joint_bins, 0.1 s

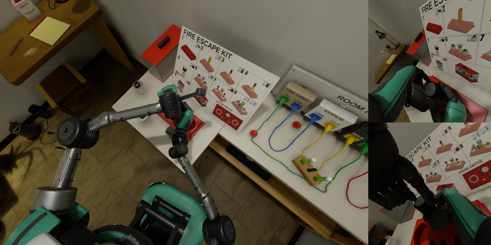R joints 48 9 -51 94 -14 -47 127, 634 121 87, 49 82 -28, 86 -51 1, 3, tips 18 34 122, 19 56 123, 6 47 62, -10 43 56, -22 42 51. L joints 104 22 -82 80 54 -105 95, 626 108 136, 1 0 -100, -70 -71 0, 29, tips 15 -17 124, 15 -77 125, 7 -44 74, -10 -40 66, -22 -39 59. Torso joints 195. Base. Camera 401 -132 754, 24 26 -94, 44 -89 -13

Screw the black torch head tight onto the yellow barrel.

128 128 128 128 128 128 128 0 128 128 128 128 128 128 128 128 128 128 128 128 128 128 128 128 128 128 128 128 128 128 61 128 127 128 128 130 128 128 128 128 128 128 128 128 128 128 128 128 128 128
